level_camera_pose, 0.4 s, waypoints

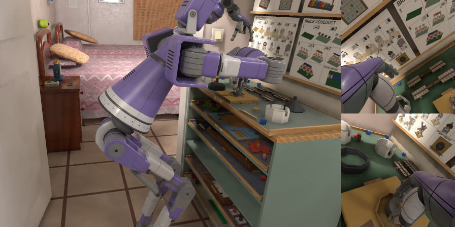R 380 377 1439, -1 100 4, 68 -2 73, 34, tips 15 21 124, 25 70 125, 6 71 125, -10 43 56. L 401 123 1573, 0 100 0, -96 0 -30, 96, tips 15 12 123, 24 -105 124, 6 -106 125, -10 -40 66. Base. Camera 1235, 2 35 94, 100 -5 0
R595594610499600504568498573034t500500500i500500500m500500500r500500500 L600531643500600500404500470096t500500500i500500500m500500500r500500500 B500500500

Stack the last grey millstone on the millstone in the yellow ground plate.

R595594610499600504568498573040t500497500i500503500m500503500 L604545656500600500402500479096t500498501m500502500
